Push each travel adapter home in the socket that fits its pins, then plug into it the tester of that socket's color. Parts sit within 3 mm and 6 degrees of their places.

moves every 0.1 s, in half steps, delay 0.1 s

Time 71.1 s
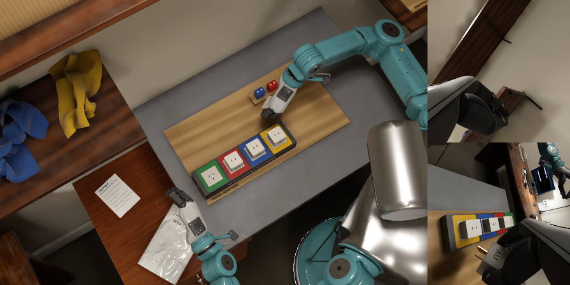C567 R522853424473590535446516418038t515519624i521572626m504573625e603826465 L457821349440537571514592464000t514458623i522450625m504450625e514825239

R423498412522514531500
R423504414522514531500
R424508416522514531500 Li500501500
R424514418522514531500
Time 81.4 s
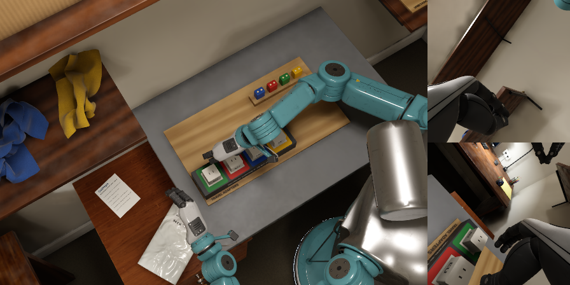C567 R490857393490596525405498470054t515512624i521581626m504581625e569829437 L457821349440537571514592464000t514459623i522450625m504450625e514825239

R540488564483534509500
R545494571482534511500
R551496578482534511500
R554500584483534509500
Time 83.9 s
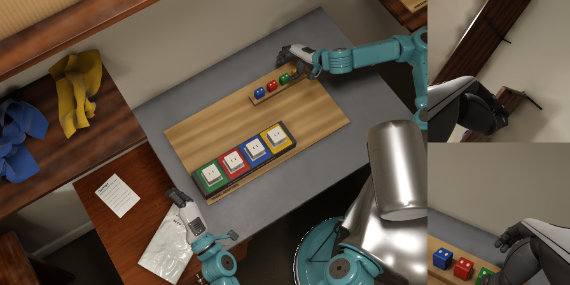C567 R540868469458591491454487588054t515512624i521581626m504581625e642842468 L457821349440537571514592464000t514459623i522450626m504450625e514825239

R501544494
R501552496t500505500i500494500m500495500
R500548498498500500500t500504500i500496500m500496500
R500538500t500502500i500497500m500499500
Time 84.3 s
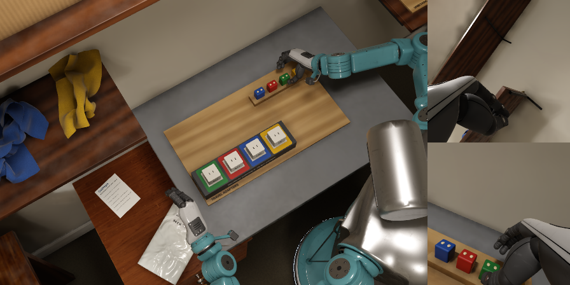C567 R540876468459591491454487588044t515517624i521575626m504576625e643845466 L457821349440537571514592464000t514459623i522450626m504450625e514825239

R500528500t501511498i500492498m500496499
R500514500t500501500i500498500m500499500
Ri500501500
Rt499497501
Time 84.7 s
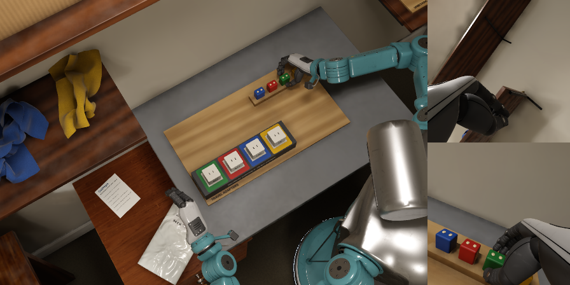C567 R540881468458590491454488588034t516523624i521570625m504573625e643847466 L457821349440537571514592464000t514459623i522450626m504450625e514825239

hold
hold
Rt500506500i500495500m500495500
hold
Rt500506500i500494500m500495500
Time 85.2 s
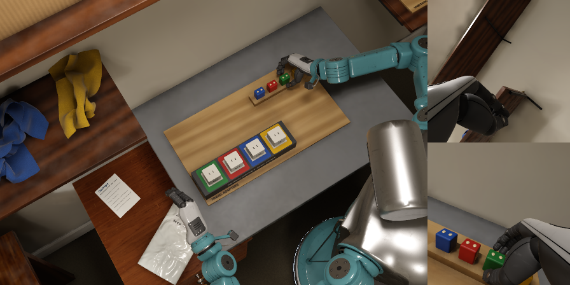C567 R540881468458590491454488588033t515523625i521571626m504571625e643847466 L457821349440537571514592464000t514459623i522450626m504450625e514825239

Rt500505500i500494500m500495500
Rt500505500i500494500m500495500
Rt500505500i500494500m500495500
Rt500502500m500495500
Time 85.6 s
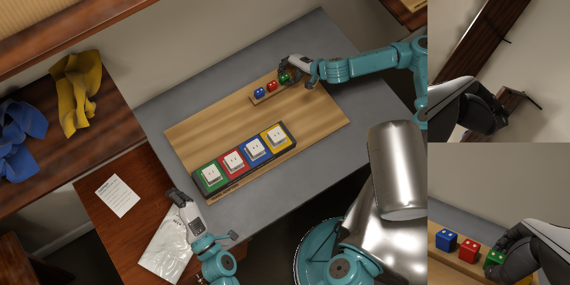C567 R540881468458590491454488588021t515529625i521564626m504565625e643847466 L457821349440537571514592464000t514459623i522450626m504450625e514825239

Ri500498499m500499499
Rt501509498i500494498m500498499
Rt502517495i500490497m500496498
Rt502522493i499487496m500494498
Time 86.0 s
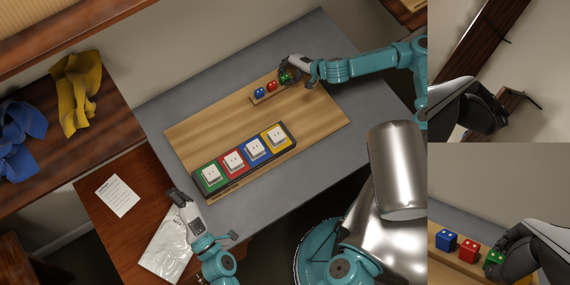C567 R540881468458590491454488588019t515529625i521562625m504563625e643847466 L457821349440537571514592464000t514459623i522450626m504450625e514825239

hold
R500488500i499486495m500493497
R500464500
R495438493 Lt502497500i499502499
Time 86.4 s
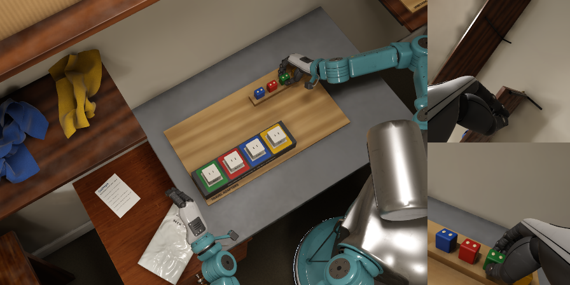C567 R540880468459591491454488588017t515531625i521562626m504563625e643846466 L457821349440537571514592464000t514459623i522450626m504450625e514825239

R487418482e467478510
R473412464e445482510 Lt501497499i500502499
R462416448
R454430435 Lt501498499
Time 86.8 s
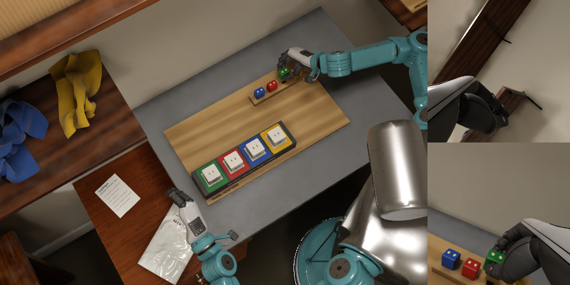C567 R536863463458590491454488588017t515531625i521562625m504563625e632843468 L457821349440537571514592464000t514458624i521450625m504450625e514825239

R448440426
R443450421
R440460417
R440468415502498500500e391484469
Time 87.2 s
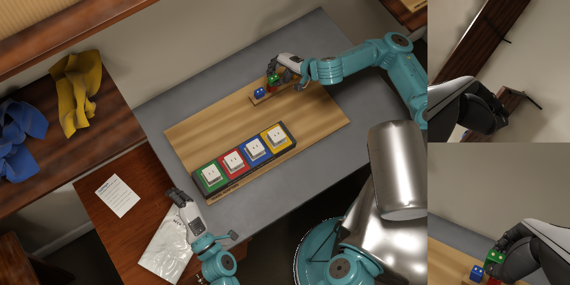C567 R525851447458590491454488588017t515531625i521562625m504563625e609842465 L457821349440537571514592464000t514459623i522450625m504450625e514825239

R440474413e396480462
R440480413e400482453
R437484412e406486444
R437490412e412484439
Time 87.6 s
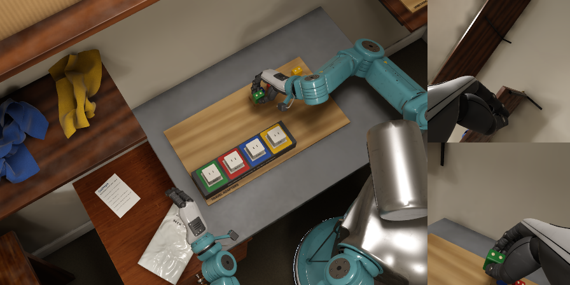C567 R512846429459591491453487588017t515531625i521562625m504563625e588839455 L457821349440537571514592464000t514459623i522450625m504450625e514825239

R437494410e419484435
R437500410e427474436
R437502410e438454440
R439510411e445440443
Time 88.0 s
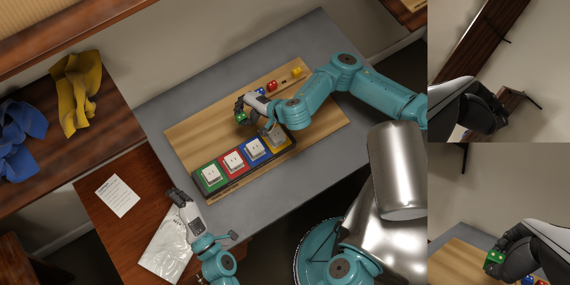C567 R499845410459591491453487587017t515531625i521562625m504563625e573832442 L456821349440537571514592464000t514459623i522450625m504450625e514825239

R440516413e450438440 Li500502499
R440524417e455452433
R445528421e463458430
R453536433e470466434
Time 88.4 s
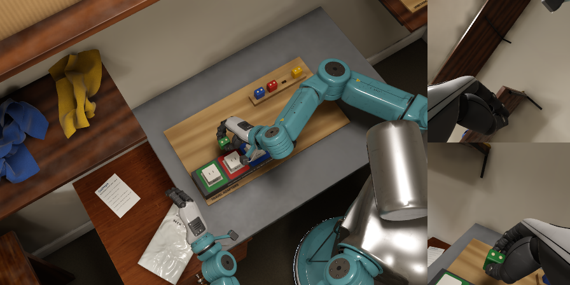C567 R486849392459591492453487588017t515531625i521562625m504563625e563821427 L456821349440537571514592464000t514459623i522450625m504450625e514825239

R464542450e479486449
R476544466
R486538480t502521493m500494499
R494526491
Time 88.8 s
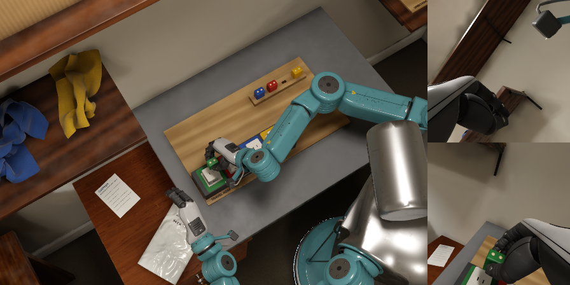C567 R480858382459591492453487587017t515531625i521562625m504563625e560821419 L456822349440537571514592464000t514459623i522450625m504450625e514825239

hold
hold
hold
R498504498497500496500
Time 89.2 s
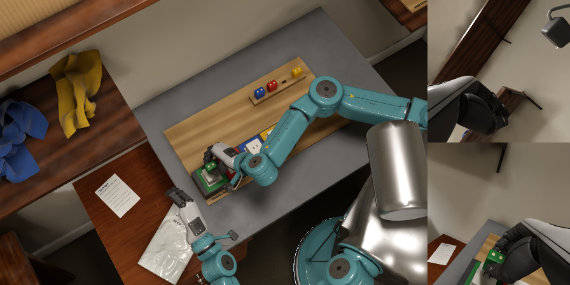C567 R479860382459591491453487587017t515531625i521562625m504563626e560822418 L457821349440537571514592464000t514459623i522450625m504450625e514825239

R498508498495500495500
R498508498
R498506500
R500506500
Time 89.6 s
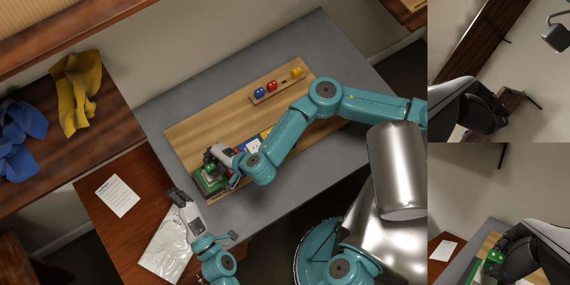C567 R479861382461591489453490588017t515531625i521562625m504563626e559823418 L457821349440537571514592464000t514459623i522450625m504450625e514825239

R500508498
R500510500
R500510500
hold
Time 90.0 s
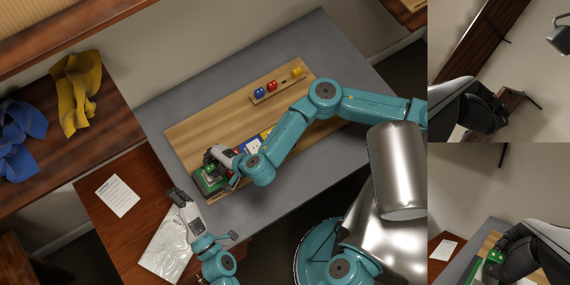C567 R479863381460591489453490588017t515531625i521562625m504563626e559824418 L457821349440537571514592464000t514459623i522450625m504450625e514825239

Li499502499
R500504500500500498500
hold
Rm501494497 Lt502497500
R500508500t503533486i499478491m501489495
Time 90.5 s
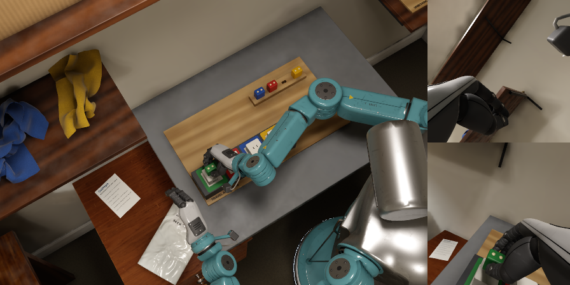C567 R479863381461591489453490588017t515531625i521562625m504563626e559824418 L457821349440537571514592464000t514459623i522450625m504450625e514825239

R500518500t506547473i498468484m501484492 Lt501498499
R500524500t507549470i497467482m501483491 Lt501498499
R500530502i496466482m500482492
R500532502i497466482
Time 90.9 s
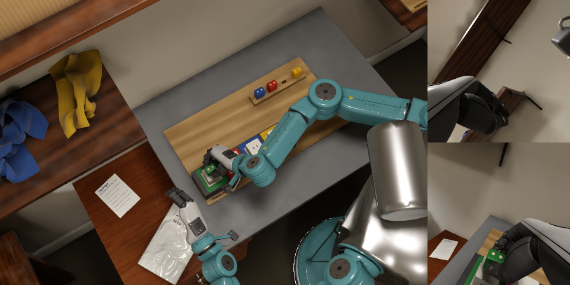C567 R479865381460591489453490588015t515532624i522562625m505563625e559826418 L457821349440537571514592464000t514458623i522449625m504450625e514825239

R500538502
R500540502
R498538502
R498524502e499502496
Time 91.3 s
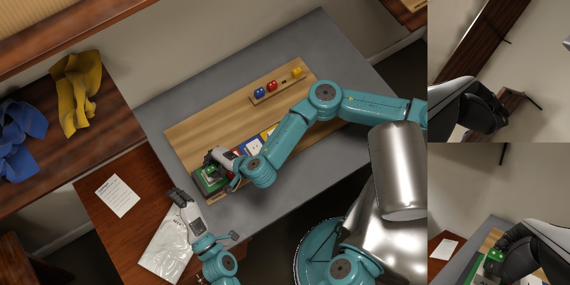C567 R479867381459591489453489588015t516533624i522562626m503562625e560827418 L457821349440537571514592464000t514458623i522449625m504450625e514825239

R498512502
R498506502
hold
R500506500
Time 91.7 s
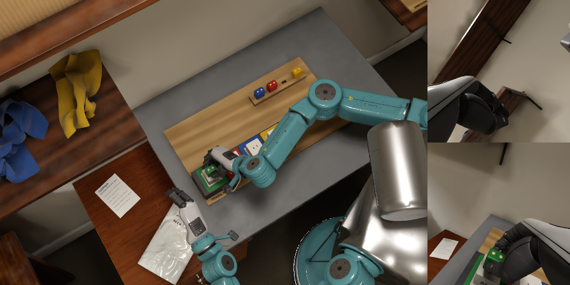C567 R479866381461591489453490588015t516532624i521562626m503562625e560826418 L457821349440537571514592464000t514458623i522449625m504450625e514825239

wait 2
R500502502t503527489i499481493m501491496
R500500502t501500500i500499500m500499500
R500498502t500499500i500501500m500501500
Rt500499500i500502500m500502500
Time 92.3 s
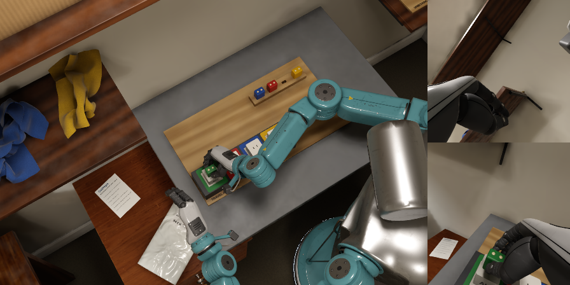C567 R479866381461591489453490588018t516530625i522563626m503563626e560826418 L457821349440537571514592464000t514458623i522449625m504450625e514825239

R500500500t500500499i500502500m500502500
Rt500499500i500502500m500503500
Rt500492500i500507500m500508500
Rt499490500i500508500m501508500
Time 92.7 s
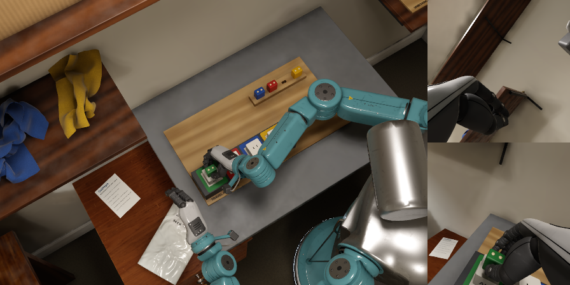C567 R479866381461592489453490588023t516528624i522565626m503566626e560826418 L457821349440537571514592464000t514458623i522449625m504450625e514825239

Rt499493500m501505500
Rt500498500
Rt500501500
R500488500i499500500
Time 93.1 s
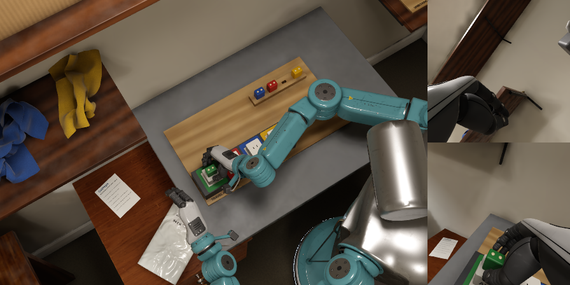C567 R479866381461592489453490588038t515520625i522573626m504572626e560826418 L457821349440537571514592464000t514458623i522449625m504450625e514825239

R500464500
R505446507505498503500
R513444518512498508500
R528454542518498511500e518468545
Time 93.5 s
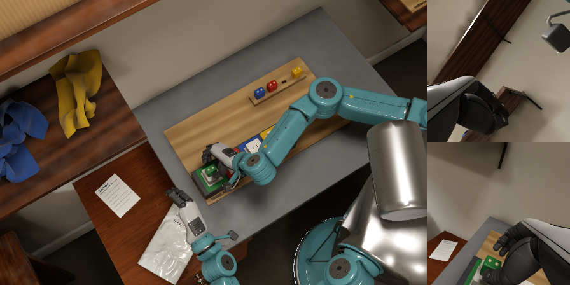C567 R480858382460591491452488587037t515521624i521573626m504572626e560821420 L457821349440537571514592464000t514458623i522449625m504450625e514825239

R545472567521496513500e529474568
R556488585520496511500e542484586
R559498591515496505500e551494588
R557504591513498502500e556496583 Lt501499499
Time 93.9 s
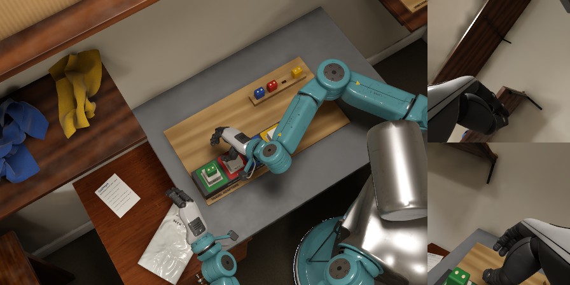C567 R489853397452588502452472583037t515521624i521573626m504572626e568817436 L457821350440537571514592464000t514458623i522449625m504450625e514825239

R557506591510500500500e561498578
R557510591508500499500e566500573
R557512591e574500570 Li500502500
R555514592502500498500e579502565 Lt501498500
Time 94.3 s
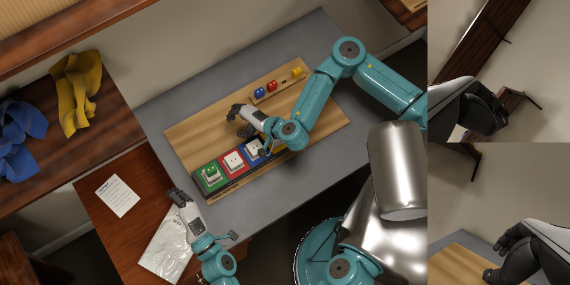C567 R501854416452587507451466581037t515521624i521573626m504572626e582817453 L457821349440537571514592464000t514459623i522450625m504450625e514825239

R555514592501502496500e584504560
R555516592499502496500e589506555
R557520589497502496500e594508548
R557522589495502495500e599510543
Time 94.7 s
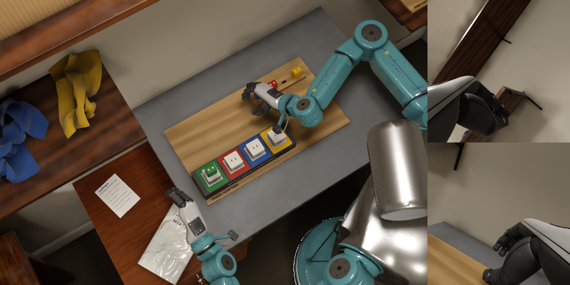C567 R513857436454588508451467581037t515521624i521573626m504572626e601818464 L457821349440537571514592464000t514459624i522450626m504450625e514825239

R555522590491502496500e599508533
R550526586487504494500
R545528577483504495500
R538530562481504495500
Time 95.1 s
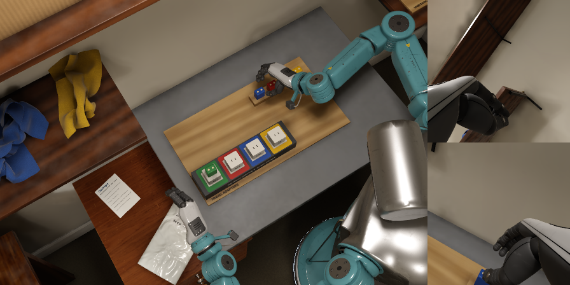C567 R524863453457590502452475584037t515521624i521573626m504572626e621821470 L457821349440537571514592464000t514459624i522450626m504450625e514825239

R529532548479504498500 Lt501497499
R516526530484502499500
R506514513
hold
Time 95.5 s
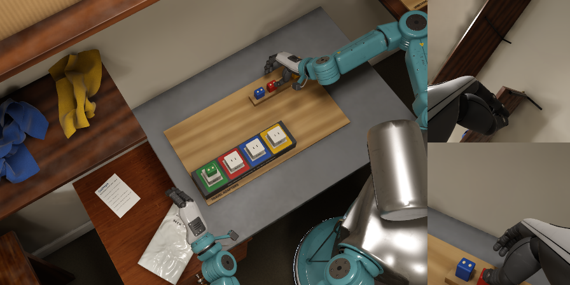C567 R529868462458591491453487587037t515521624i521573626m504572626e629823471 L457821349440537571514592464000t514459623i522450626m504450625e514825239

hold
R500522498500502500500t500499500m500501500
R501544496e492512499 Lt501497500i499503499
R501552496498502500500
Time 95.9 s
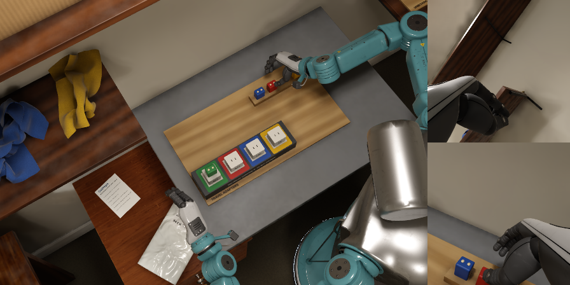C567 R529871462459591491454487588037t515521624i521573626m504573626e628824471 L457821349440537571514592464000t514459623i522450626m504450625e514825239

R500544498
R500536500500502500500
R500528500 Lt501498499i500502499
R500516502
